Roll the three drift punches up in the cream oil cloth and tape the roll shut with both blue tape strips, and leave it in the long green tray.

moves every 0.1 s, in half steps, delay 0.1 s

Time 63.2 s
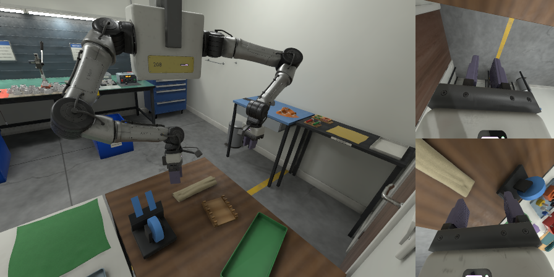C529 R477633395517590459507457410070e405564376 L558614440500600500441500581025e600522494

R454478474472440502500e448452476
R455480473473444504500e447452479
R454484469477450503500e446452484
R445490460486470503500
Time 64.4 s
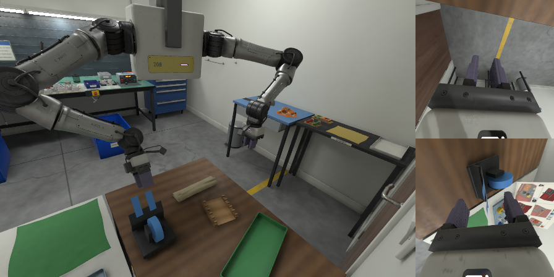C529 R453628378539579452550439439070e374545371 L558614440500600500441500581025e600522494

hold
R507512492500502500460
R514524487500502500460
R514528484500502500460
R513526485500500500460
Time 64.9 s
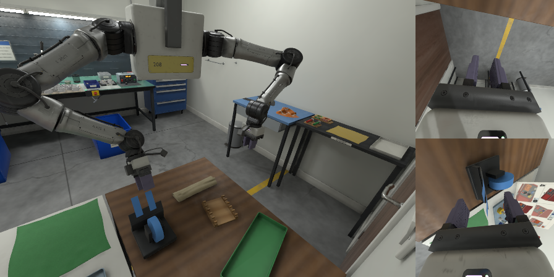C529 R455631376538579452549439438063e377547371 L558614440500600500441500581025e600522494

R506516490500500500465
hold
R500500500
hold
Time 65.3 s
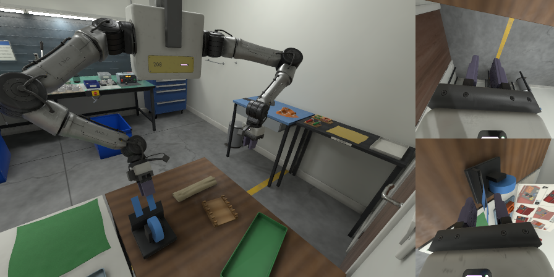C529 R456634374538579452549439438032e378548371 L558614440500600500441500581025e600522494

hold
hold
R500500500500500500476
hold
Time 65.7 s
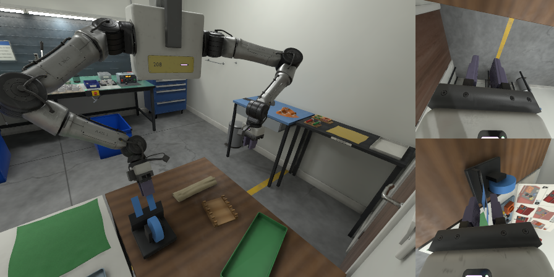C529 R456634374538579452549439438016e378548371 L558614440500600500441500581025e600522494

hold
hold
hold
hold
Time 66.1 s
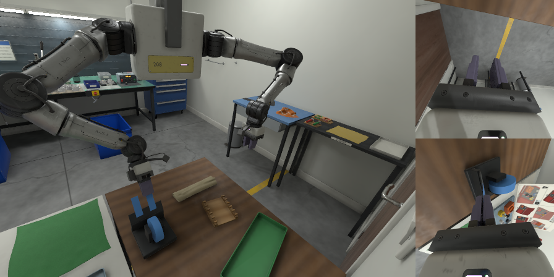C529 R456634374538579452549439438001e378548371 L558614440500600500441500581025e600522494

R508494489507500505500
R516488479514500511500
R522484472518500514500
R523488473519500515500
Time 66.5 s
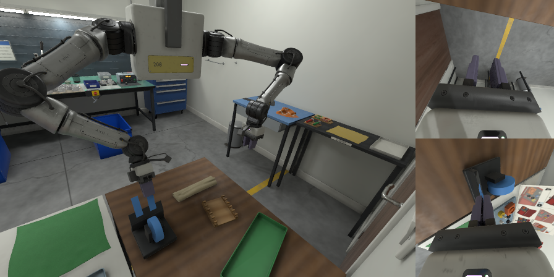C529 R459632371533585459553448433001e382543368 L558614440500600500441500581025e600522494

R523492473519500515500
R522494472519500515500e549462478
R522490472518500514500
R519488475518500514500e534474488
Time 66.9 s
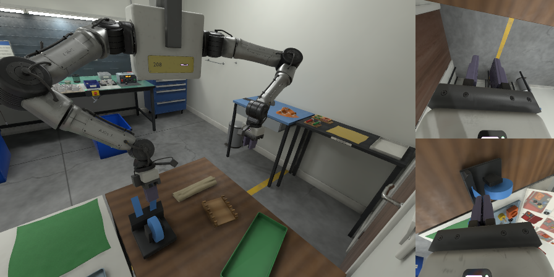C529 R463632366524592470557462428001e389538365 L558614440500600500441500581025e600522494

R517478480514500511500e514482493
R511470486511500508500e506480495
R501466497507500505500
R500462504
